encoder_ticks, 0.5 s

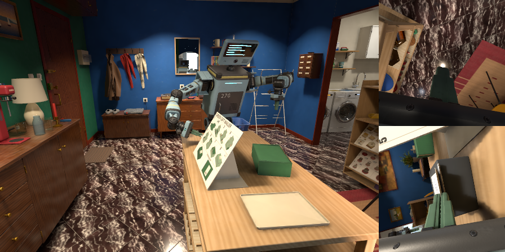R joints 79 66 -89 51 -1 65 -31, 550 -485 908, 54 78 -33, -7 -35 -94, 1. L joints 127 60 -108 123 -84 83 -118, 400 272 1007, 0 0 -100, 0 100 0, 0. Torso joints 462. Base. Camera 1777 -998 1351, -91 32 -28, 34 94 -1
2952,2794,1031,2633,2031,2788,1691,1,3489,2729,823,3447,1092,2994,701,0,462,0,0,2048

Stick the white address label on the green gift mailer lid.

3063,2885,1014,2790,1892,2706,1821,0,3490,2728,824,3446,1092,2995,700,0,462,0,0,2048
